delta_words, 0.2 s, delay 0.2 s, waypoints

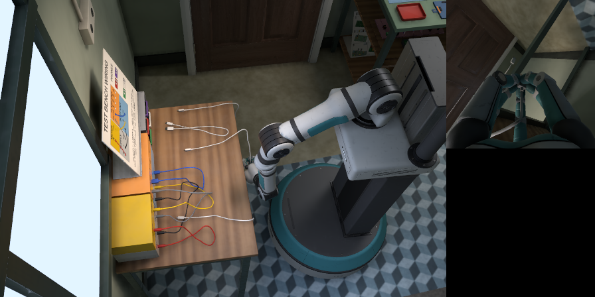R 103 1784 948, -30 52 80, -95 -22 -21, 10, tips 0 -12 146, 11 -3 146, 9 13 146, -6 9 145, -10 -3 145. Base. Camera 2360, 0 87 50, 100 0 0

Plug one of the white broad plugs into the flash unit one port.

R left 1 up 39 tipaway 0 close 9t501513492i484505490m492483489r508490493l514503491 B500500500
